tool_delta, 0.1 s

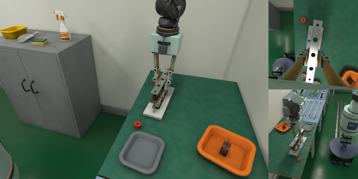R 134 432 695, 0 100 0, 92 0 -40, 31. Base. Camera 543, 0 56 83, 100 0 0

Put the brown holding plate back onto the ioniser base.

R500500510500500500469 B500500500
